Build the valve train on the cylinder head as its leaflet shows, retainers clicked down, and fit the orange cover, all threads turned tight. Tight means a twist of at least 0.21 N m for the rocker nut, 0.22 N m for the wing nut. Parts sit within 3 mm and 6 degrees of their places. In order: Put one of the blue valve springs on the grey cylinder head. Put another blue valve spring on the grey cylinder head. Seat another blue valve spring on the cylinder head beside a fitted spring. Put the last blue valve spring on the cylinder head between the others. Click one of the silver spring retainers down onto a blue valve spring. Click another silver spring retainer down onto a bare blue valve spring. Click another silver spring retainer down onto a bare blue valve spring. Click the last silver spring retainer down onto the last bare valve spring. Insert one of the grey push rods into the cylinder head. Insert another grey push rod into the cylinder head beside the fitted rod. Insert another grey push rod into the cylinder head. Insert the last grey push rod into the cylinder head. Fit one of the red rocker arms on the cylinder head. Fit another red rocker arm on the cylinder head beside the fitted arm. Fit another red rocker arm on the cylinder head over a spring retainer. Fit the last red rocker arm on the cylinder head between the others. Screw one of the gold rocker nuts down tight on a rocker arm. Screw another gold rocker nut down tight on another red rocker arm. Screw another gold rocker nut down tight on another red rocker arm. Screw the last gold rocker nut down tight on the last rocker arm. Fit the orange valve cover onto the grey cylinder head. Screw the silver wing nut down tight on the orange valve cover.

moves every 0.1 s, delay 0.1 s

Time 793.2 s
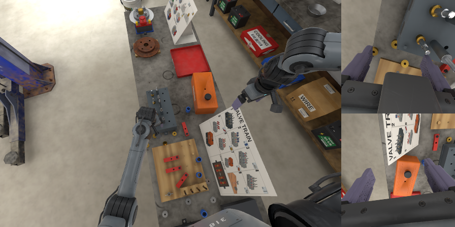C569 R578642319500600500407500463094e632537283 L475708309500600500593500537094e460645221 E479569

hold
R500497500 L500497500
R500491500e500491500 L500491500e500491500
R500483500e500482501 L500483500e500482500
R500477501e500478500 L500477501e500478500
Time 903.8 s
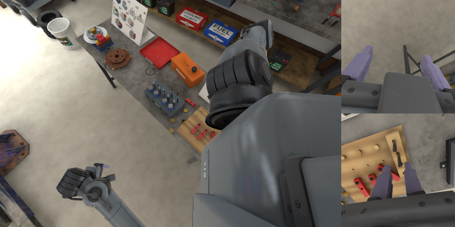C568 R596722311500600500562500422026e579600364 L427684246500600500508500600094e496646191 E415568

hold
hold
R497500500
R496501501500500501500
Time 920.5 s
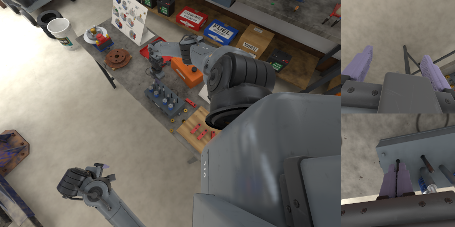C568 R480729405497600498571500429007e524616366 L427685246500600500508500600094e496646191 E415568

hold
hold
R500500500
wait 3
R500500500500500500529
hold
hold
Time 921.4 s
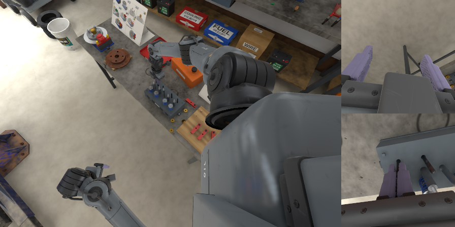C568 R480729405497600498571500429007e524616366 L427685246500600500508500600094e496646191 E415568

hold
hold
hold
R501495500
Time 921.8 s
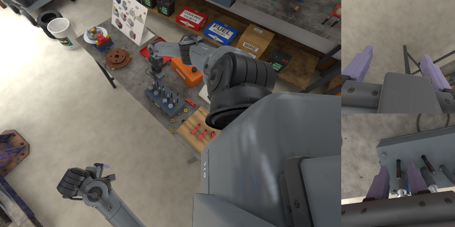C568 R479729405497600497571500429036e524616366 L427685246500600500508500600094e496646191 E415568

R504483499
R512476496
R527481487e540468520
R540491476500500500500e538455522
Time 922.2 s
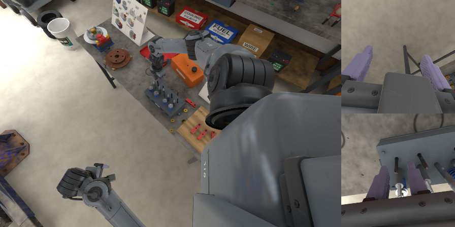C568 R482723404497600498571500429036e532611370 L427685246500600500508500600094e496646191 E415568

R547497468e531453519
R548499463
R547500460500500500500
R545500458500500499500
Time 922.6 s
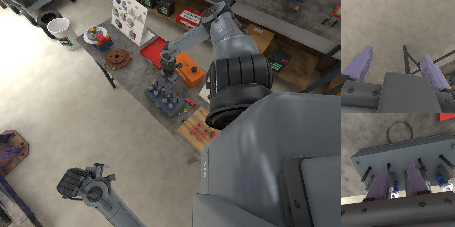C568 R501721391498600499571501429036e546592378 L427685246500600500508500600094e496646191 E415568

R544500456
R541502455
R537506455500500500500
R533512456
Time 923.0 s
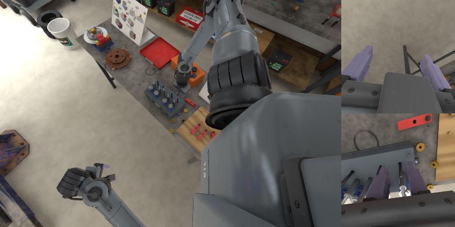C568 R521721372499600499571500429036e546580380 L427685246500600500508500600094e496646191 E415568

R531520455500500499500
R529526453
R526528451
R523527451501500500500
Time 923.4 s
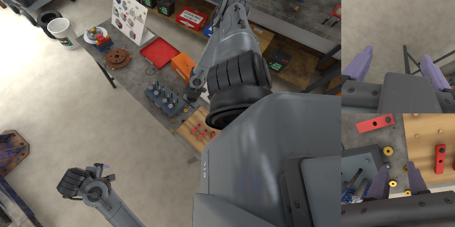C568 R535729351500600499571500429036e556590377 L427685246500600500508500600094e496646191 E415568

R521526452
R518524456
R512522467
R506518480
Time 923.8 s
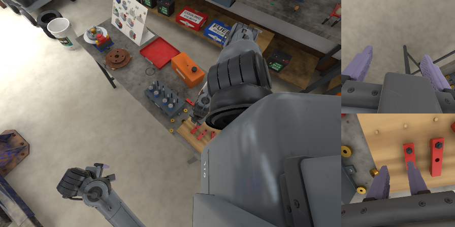C568 R544741330500600500571500429036e568606366 L427685246500600500508500600094e496646191 E415568

R502509492
R501502498
hold
hold
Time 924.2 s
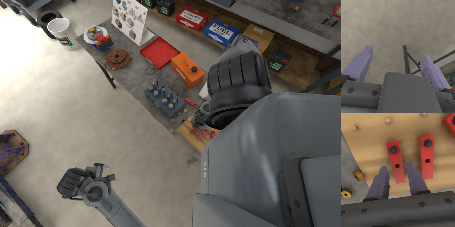C568 R546746325500600500571500429036e570612362 L427685246500600500508500600094e496646191 E415568

R500506501
R499513502
R499514501
R500512500500500499500
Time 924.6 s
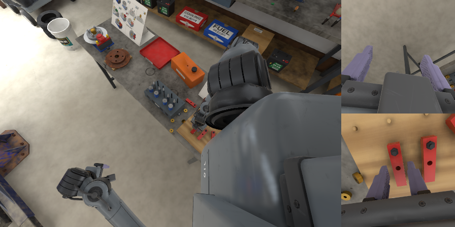C568 R546749325500600500571500429036e571614360 L427685246500600500508500600094e496646191 E415568

R500509500
R500505499
hold
R500500501
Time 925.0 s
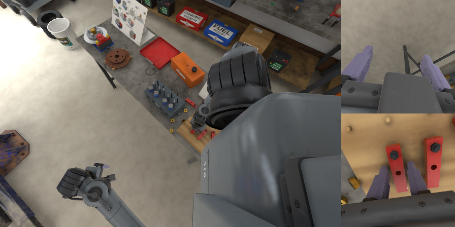C568 R546753325501600500571500429036e570617358 L427685246500600500508500600094e496646191 E415568

hold
hold
R500500500500500500464
hold
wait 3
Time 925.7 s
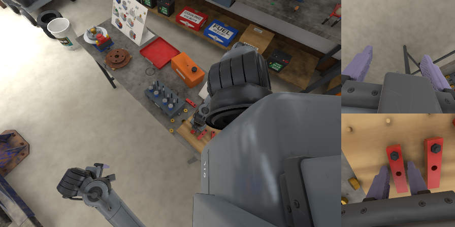C568 R546753325500600500571500429032e570617358 L427685246500600500508500600094e496646191 E415568

hold
R500498500
R498487502
R495474506
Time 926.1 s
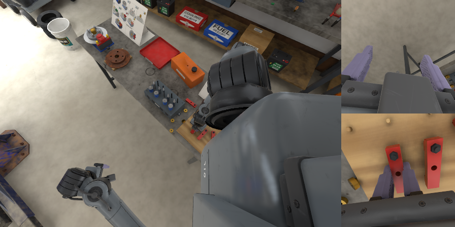C568 R546753325500600500571500429021e570617358 L427685246500600500508500600094e496646191 E415568

R485468516
R475468525
R469467531
R468466532
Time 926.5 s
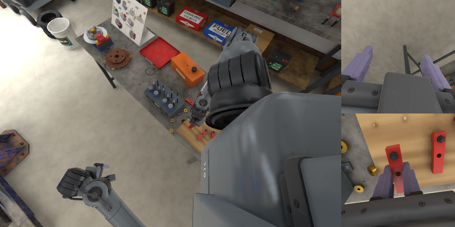C568 R539739332500600500571500429021e566606367 L427685246500600500508500600094e496646191 E415568

R468466532
R468467532
R468467532
R468467533
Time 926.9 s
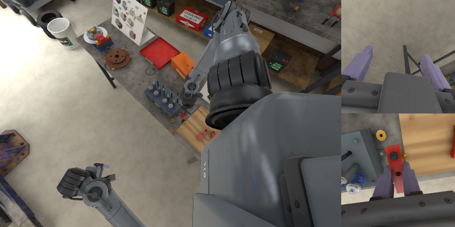C568 R525724346500600500571500429021e554590377 L427685246500600500508500600094e496646191 E415568

R468472533
R468480533
R466488534
R466495534
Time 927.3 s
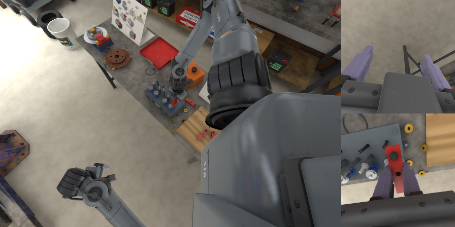C568 R511712361500600500571500429021e542577381 L427685246500600500508500600094e496646191 E415568

R474502526
R483506517
R491506509
R497505503
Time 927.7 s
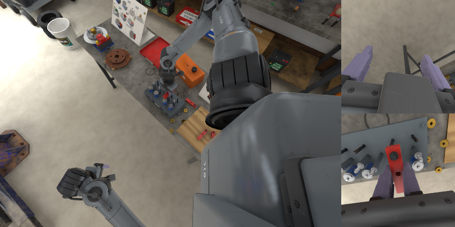C568 R499712373501600500571499429021e545584380 L427685246500600500508500600094e496646191 E415568

hold
hold
hold
R500500500
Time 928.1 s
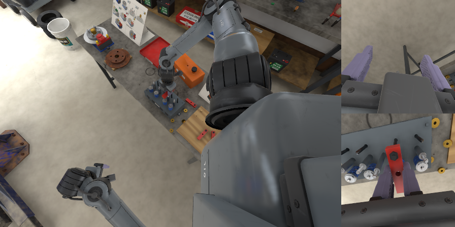C568 R498713374500600500571500429021e546586379 L427685246500600500508500600094e496646191 E415568

hold
R500502500
R500506500501500501500
R501509500
R501509500
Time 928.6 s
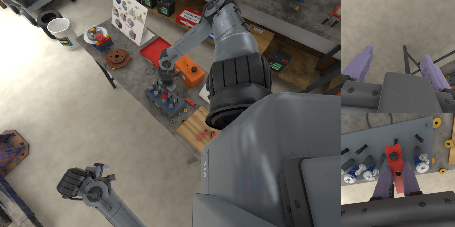C568 R498715373500600501571501429021e546588379 L427685246500600500508500600094e496646191 E415568

R499510500
R499512500
R500513500
R500511500
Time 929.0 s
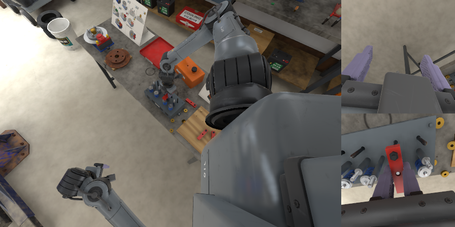C568 R498720373500600501571501429021e548594377 L427685246500600500508500600094e496646191 E415568

R500507500
R500504500
hold
hold
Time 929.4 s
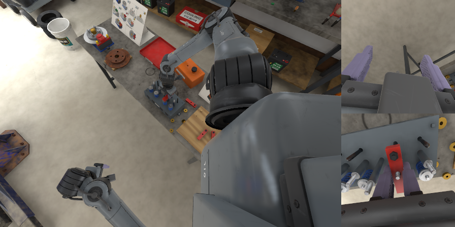C568 R498723373500600501571501429021e548598376 L427685246500600500508500600094e496646191 E415568

R500501500500500500515
hold
hold
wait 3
R500498500
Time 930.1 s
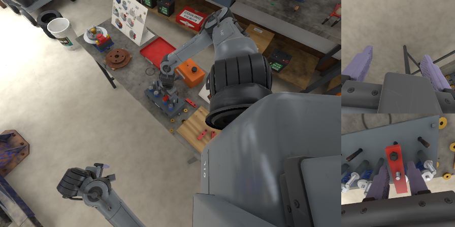C568 R498723373500600501571501429036e548598375 L427685246500600500508500600094e496646191 E415568

R502486498
R506475495
R515476487
R525483475
